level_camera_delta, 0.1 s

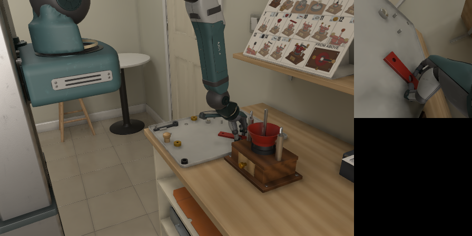R 224 521 970, 26 96 -11, 57 -5 82, 13, tips 16 27 107, 17 66 108, 6 44 65. Base. Camera 525, -2 40 92, 100 4 0

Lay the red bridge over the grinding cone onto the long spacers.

R494501503507513510487t501501499i500495498m500500500 B500500500
